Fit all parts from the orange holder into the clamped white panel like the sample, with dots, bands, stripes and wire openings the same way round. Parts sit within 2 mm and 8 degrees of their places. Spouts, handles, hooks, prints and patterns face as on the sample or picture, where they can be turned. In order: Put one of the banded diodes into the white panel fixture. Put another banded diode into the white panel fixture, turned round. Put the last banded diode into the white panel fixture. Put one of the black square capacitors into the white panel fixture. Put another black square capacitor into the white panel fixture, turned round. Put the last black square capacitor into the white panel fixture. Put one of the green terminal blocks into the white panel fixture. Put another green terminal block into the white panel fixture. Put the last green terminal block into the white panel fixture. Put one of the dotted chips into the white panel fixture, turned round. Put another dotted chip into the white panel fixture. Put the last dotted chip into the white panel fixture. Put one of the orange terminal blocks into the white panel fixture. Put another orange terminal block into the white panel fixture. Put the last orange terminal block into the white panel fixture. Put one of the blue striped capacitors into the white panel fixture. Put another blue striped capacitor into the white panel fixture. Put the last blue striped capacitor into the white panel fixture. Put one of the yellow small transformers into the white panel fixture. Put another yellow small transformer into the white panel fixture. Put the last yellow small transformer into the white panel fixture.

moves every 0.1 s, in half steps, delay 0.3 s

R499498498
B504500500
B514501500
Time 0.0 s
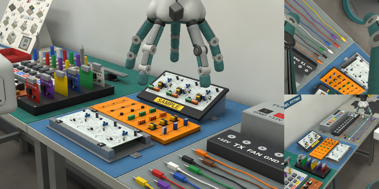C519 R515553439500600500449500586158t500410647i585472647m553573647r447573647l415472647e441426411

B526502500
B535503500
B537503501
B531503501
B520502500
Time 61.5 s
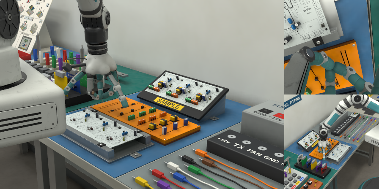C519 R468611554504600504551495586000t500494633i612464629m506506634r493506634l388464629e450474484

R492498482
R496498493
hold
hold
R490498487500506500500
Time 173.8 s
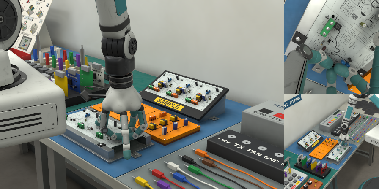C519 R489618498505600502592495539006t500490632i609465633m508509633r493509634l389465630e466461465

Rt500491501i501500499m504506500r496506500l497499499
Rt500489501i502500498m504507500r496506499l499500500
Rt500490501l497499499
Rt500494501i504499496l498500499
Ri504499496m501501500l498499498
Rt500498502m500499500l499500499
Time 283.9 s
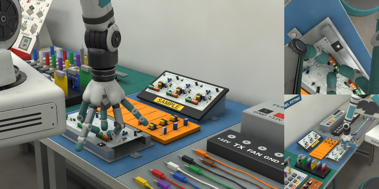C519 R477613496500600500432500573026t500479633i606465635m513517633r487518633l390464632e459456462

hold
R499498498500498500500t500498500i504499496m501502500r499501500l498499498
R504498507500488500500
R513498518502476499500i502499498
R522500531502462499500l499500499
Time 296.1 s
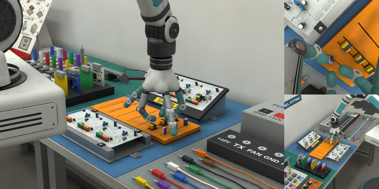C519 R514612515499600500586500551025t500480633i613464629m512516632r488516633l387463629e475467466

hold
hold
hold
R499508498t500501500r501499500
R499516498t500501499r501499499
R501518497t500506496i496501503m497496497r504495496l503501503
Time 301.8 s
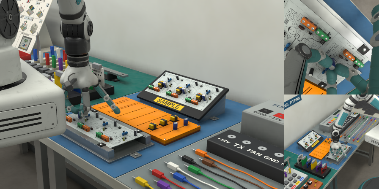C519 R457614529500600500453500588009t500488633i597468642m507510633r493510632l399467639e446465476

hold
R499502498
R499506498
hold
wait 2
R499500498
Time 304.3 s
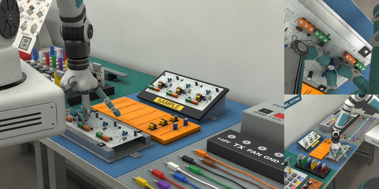C519 R456616529500600500453500588019t500482633i600468640m510514633r490514633l397466638e447466478

R498478497l490497491
R498476497i504499496l492497493
R501476497i502499498
R501484497
hold
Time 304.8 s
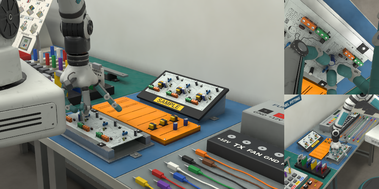C519 R456613529500600500453500588019t500482633i608465633m510514633r490514633l393466635e446464476

Ri504499496
hold
R501498497t500499500m501501500r499502500
R514498497502510499500t500498500i502499498m502502500r498502500
R531498494500522500500i505499496
R552498491500534500500r499501500
R568498491500546500500i504499496
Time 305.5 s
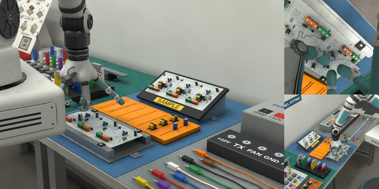C519 R457610529500600500453500588019t500482633i608465633m510514633r490514633l387463629e446462474

R584498489500556500500i503499497
R594498487500564500500i503499497
R600498486500568500500
R603498487501570497500
R604498484501570497500
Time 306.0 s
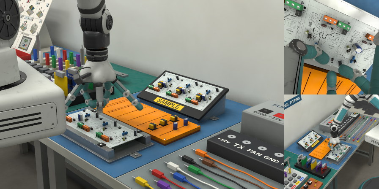C519 R472609528500600500488500599024t500480633i610465632m512516633r488516633l387463629e454463472

R602498485500570500500
R601500488500568500500
R599502487499566498500
R587504487499560498500
R572506489502550499500
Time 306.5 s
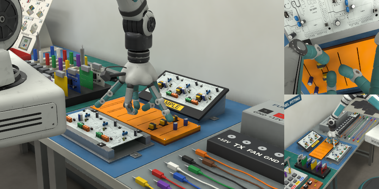C519 R501610524499600500552500585024t500480633i612464630m512516633r488516633l387463629e468467470

R551512492502534499500
R529516495499518498500
R511512496499508498500
hold
hold
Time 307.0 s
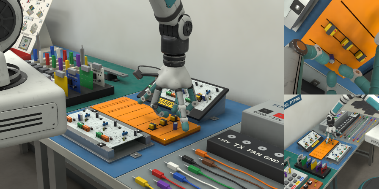C519 R523612522499600500587500549024t500480633i612464630m512516633r488516633l387463629e480473468

hold
R499508498t500502500i501499499m499499500r501499500
R499516498t500502499m499499499r501499499l501500501
R499518498t500505497i499500501m497496497r503496497l503501502
R499514498t500501500i501500499m499499500r501499500l501500500
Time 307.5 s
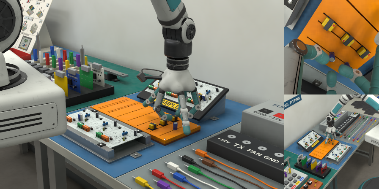C519 R524614521500600500589500545024t500480633i612464630m512516633r488516633l387463629e481475469

R499512498t500503498i499500501m498497498r502497498l501501501
R499510498t500499502i501500499m500501502r500501502l498499498
Rt500499501i502500498m500500501
hold
Ri503499497
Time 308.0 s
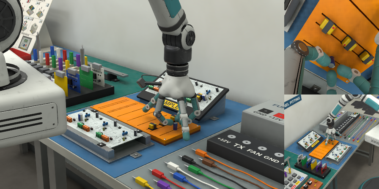C519 R524618522500600500589500546018t500484632i611464631m510514632r490514632l389464630e482478471

hold
Rt500502500i502499498m499499500r501498500
Rt500505500m497496500r503495500
hold
Rt500505500m497496500r503495500
Rt500501500m497496500r500499499
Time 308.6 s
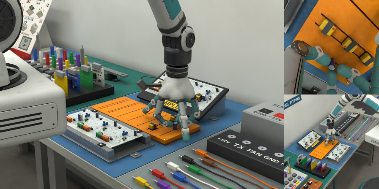C519 R524619522500600500589500546016t500485633i612464630m510513633r491513633l387463629e482479471

Rm500499500r501499499
Rt500503498i500500499m499498498r502497497l502501502
Rt500504497i497501503r503497497l504502504
Rt500503498i496501503r502497498l505502505
Rt500503498i497501503l506502505
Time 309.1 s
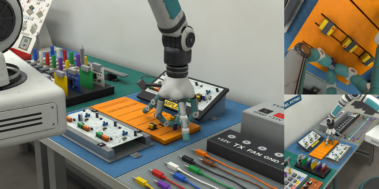C519 R524619522500600500589500546010t500487633i611464631m508510633r492510633l388463629e482478471

Rm498498498l506502505
Ri496501503l506502505
Ri497501502l506502504
hold
Ri498501501l502501501
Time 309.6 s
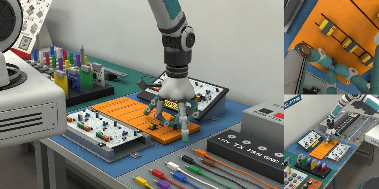C519 R524619522500600500589500546009t500488633i606466635m507510633r493510633l395466636e482479471

R498494497i497501502l501500501
R498490497
R501486497i497501502
R501486497
hold
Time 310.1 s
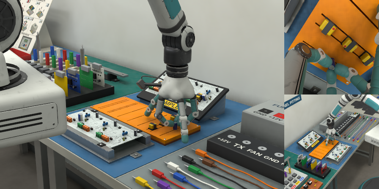C519 R524618522500600500589500546009t500488633i602467638m507510633r493510633l399467639e482478471

hold
hold
R489490493500510500500
R479482487500522500500
R469474478502534499500
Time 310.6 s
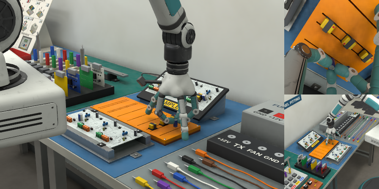C519 R524617522500600500589500546009t500488633i600468639m507510633r493510633l400467639e481477470

R461470472500544500500
R452472468500554500500
R443478466501564502500i499500501r502497498
R439486461501568502500t500504497i497501502m498498498r503497498l501501501
R438494460500570500500i496501502l502501501
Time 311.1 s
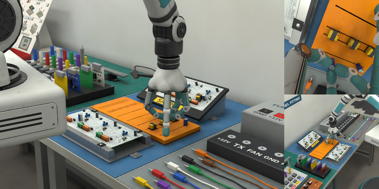C519 R515611516501600500599500511009t500488633i600468639m507510633r493510633l400467639e476468466

R438498460498570501500
R438498460498570501500i497501502
R439498461500568500500i498501501l503501502
R442500464501566502500
R452500468501558502500m497498498l504501502
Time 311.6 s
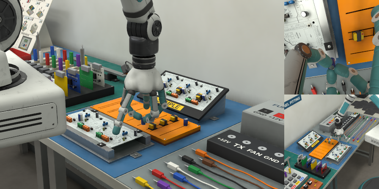C519 R500609507500600500589500454009t500488632i596469642m507510633r493510633l402468641e469461462

R461504472500546500500
R473512481500530500500
R482518489500518500500
R492518493
R497514495500502500500
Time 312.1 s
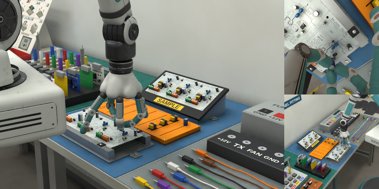C519 R486610499500600500553500415009t500488632i594470643m507510633r493510633l406469643e463456460

R501508497
hold
hold
hold
hold
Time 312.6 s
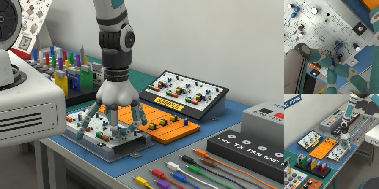C519 R485614498500600500548500412009t500488632i594470643m507510633r493510633l406470643e464458462

R500498500500502500500
R500498500500504500500
R499500498
R497500495
R499498494
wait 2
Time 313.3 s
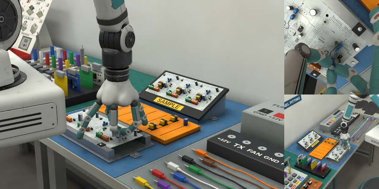C519 R485614498500600500546500411009t500488632i594470643m507510633r493510633l406470643e464458463

hold
R499502498
R499504498
hold
R499500498
hold
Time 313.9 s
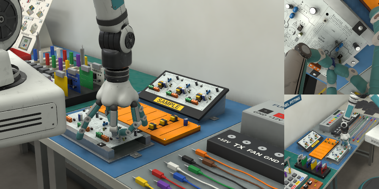C519 R485615498500600500546500411009t500488632i594470643m507510633r493510633l406470643e464458463

hold
R499502498
R499504498
hold
hold
Rt500502499m499498498r502497498
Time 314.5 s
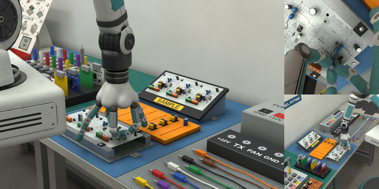C519 R485616498500600500546500411009t500488632i594470643m507510633r493510633l406470643e464459464

Rt500501499m500499499r501499499
Rt500499500m500501500r500501500
Rm500501500
Rt500499500m500501500r499501500
Rt500499500m501501500r499501500
Rt500497500m502503500r498503500
Rt500496500m502503500r498503500
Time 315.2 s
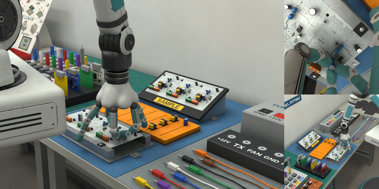C519 R485616498500600500546500411011t500487633i594470643m508511633r492511633l406470643e464459464

Rt500497500i505498497r498503500l495498497
Ri511496493l488496493
Ri512496492l487496491
R499492498i511496492r500500499l488496491
R499486498i509497493
R500482496i507498495l492497492
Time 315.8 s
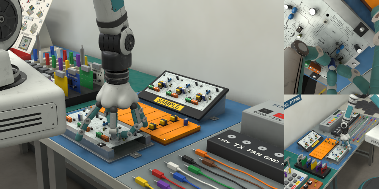C519 R485616498500600500546500411019t500483633i598468640m510514633r490514633l402468641e464459464

R500480496i505499496
R499476498
R499476498l494498494
Rl496499496
hold
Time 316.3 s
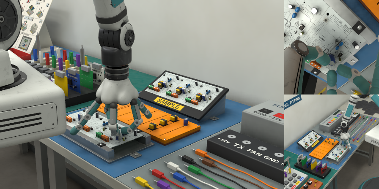C519 R485613498500600500546500411019t500483633i612464630m510514633r490514632l392465634e463457461

R501498497l496499496
Rl496499496
R502498499500498500500t500498500m501501500r499501500
R511498507500490500500t500497500m502502500r498502500
R525498516500480500500
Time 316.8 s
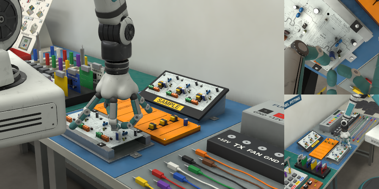C519 R485610498500600500546500411019t500483633i613464629m510514633r490514632l391464633e462455459

R543498526500466500500
R557498534500454500500
R571498543500444500500
R582498550502438499500
R586498554502434499500
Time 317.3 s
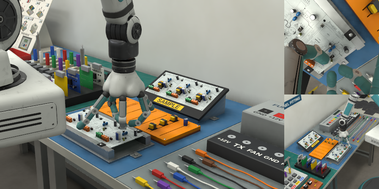C519 R491609502500600500560500420024t500480633i613464629m512516633r488516632l391464633e464457461

R587498556500430500500
R585500555500430500500
R581502553502434499500
R573504546502442499500
R561506539502450499500
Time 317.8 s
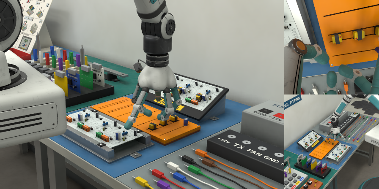C519 R515610518500600499597500474024t500480633i613464629m512516633r488516632l391464633e477470467

R543512526502466499500
R524516514502480499500
R509510504
R502502499
R501498497
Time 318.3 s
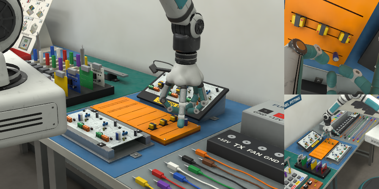C519 R532613529499600500598501519024t500480633i613464629m512516633r488516632l391464633e484481471

hold
Rt500502500m499498500r501499500
R499506498t500502499m499499499r501499499l497499497
R499516498t500506496i497501503m496495496r503496497l498500499
R499518498t500501500i500499500m499500500r500499500l496499497
R499514498t500503498i498500502m498497498r502497498l498499498
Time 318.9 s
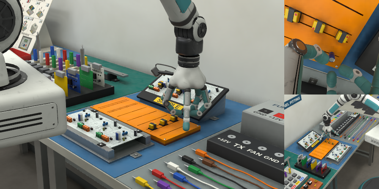C519 R533614529500600500598500521024t500480633i613464629m512516633r488516632l391464633e484482471

R499512498t500498502i501499499m501501502r499501502l497499497
R500510496t500501500m500499500r501499500l499499499
Rt500498502m501501502r500501502l497499497
Rt500499501i501500499
R499498498l498500498
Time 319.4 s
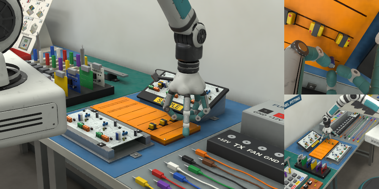C519 R533618529500600500598500521017t500484631i611464630m510513631r490513631l390464631e485485473

hold
Rt500501500m499499500r501498500
Rt500505501m497496500r503496500l498499498
Rr503496500
Rt500505500m497496500r503495500
Rt500506500m497496500r503495500
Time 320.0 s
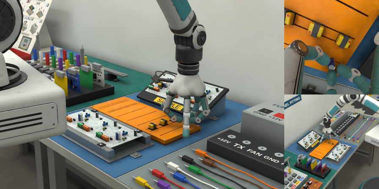C519 R533619529500600500598500521016t500484632i611464631m510513633r491513633l389464631e485485473

Rt500501499m499499499r501499499
Rt500503497i500500499m498498497r502498497l501500501
Rt500504496i497501503m498497496r502497496l504501504
Ri495502504m497496497r503496497l507502506
Ri495502504l507503506
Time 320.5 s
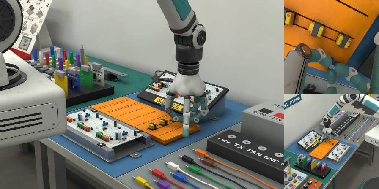C519 R533619529500600500598500521009t500487634i611464631m508510634r493510634l388464630e485485473

Ri496501503m497497498l506502505
Ri494502504l505502504
Ri494502504l504501503
hold
Ri495502503m498497498
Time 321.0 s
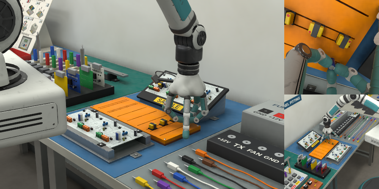C519 R533619529500600500598500521008t500488633i604466636m507510633r493510633l396466637e485485473

R499494498i495502503
R499488498
R499486498i496501502
R498486497
hold
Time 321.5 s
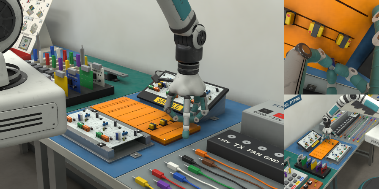C519 R533619529500600500598500521008t500488633i596469642m507510633r493510633l399467639e485485473

hold
hold
R488490495500508500500
R472484491500520500500
R455476486500532500500
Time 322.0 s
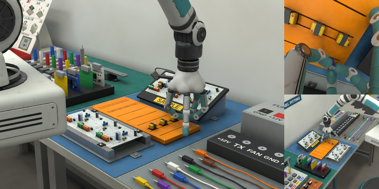C519 R532617529500600500598500521008t500488633i593470643m507510633r493510633l399467639e485483472

R442470483500542500500
R425470478500552500500
R414476475500562500500
R404484474500568500500
R402494473498572501500
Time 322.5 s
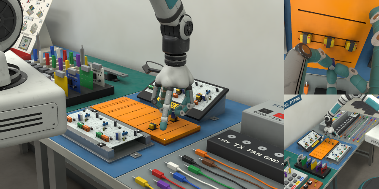C519 R521611526500600500600500492008t500488633i593470643m507510633r493510633l399467639e479476471

R402498473499572503500
R402498473501572502500
R403498472500570500500
R408498472500568500500
R420500477501560502500
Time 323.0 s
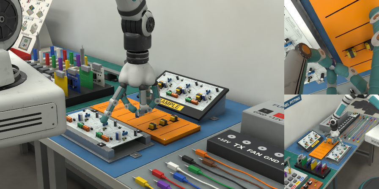C519 R495609520500600500574500433008t500488633i593470643m507510633r493510633l399467639e467464468

R433504481501548502500
R455512486498534501500
R474518492500520500500
R488518495501508502500
R498514497
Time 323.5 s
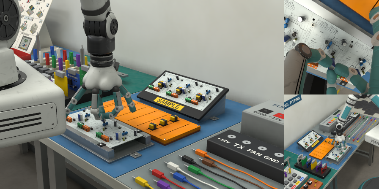C519 R473610514500600500528500404008t500488633i593470643m507510633r493510633l399467639e455458467

R501508497500500500500
hold
R499498498
hold
hold
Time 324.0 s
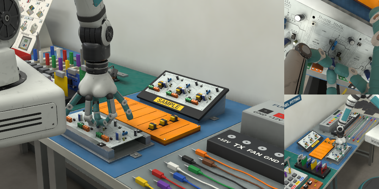C519 R471614513500600500522500403008t500488633i593470643m507510633r493510633l399467639e455460470

R499502498
R499506498
hold
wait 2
R501500497
R499504498
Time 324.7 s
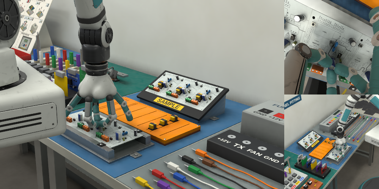C519 R471615514500600500523500403008t500488633i593470643m507510633r493510633l399467639e455461470

hold
Rt500504498m497497497r503496496
hold
hold
Rt500502499m498499499r502498499
Rt500500499m500500501r500500501
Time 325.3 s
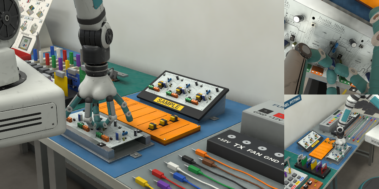C519 R471616514500600500523500403008t500488633i593470643m507510633r493510633l399467639e455462471

Rt500499499m501501500r500501500
Rt500499500r499501500
Rt500499500
Rt500499500m501501500r499501500
Rt500495500m503504500r497504500
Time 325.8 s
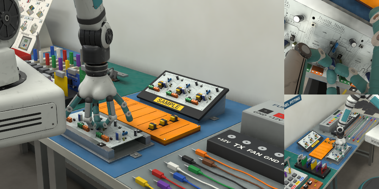C519 R471616514500600500523500403010t500487633i593470643m508510633r493510634l399467639e455462471

hold
Rt500497500i506498496m502503500l496499497
Ri512496493r499501500l493498494
R501494497i515495490l493498494
R501490497i513496491l492498493
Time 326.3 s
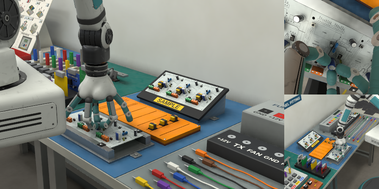C519 R471616514500600500523500403018t500483633i593470643m510513633r490514633l399467639e455462471

R499484498l494498495
R499480498
R498478497i504499496l498499498
R501476497
R501480497i504499496
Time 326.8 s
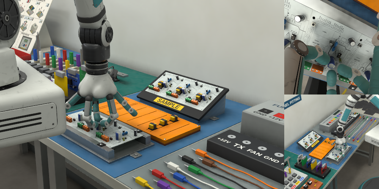C519 R471614514500600500523500403020t500482633i608465633m511514633r489515633l390464631e455461470

R498490497i502499498l497499497
R499496498
hold
Ri504499496
R503498498500496500500t500497499m501503499r498502499l498499498
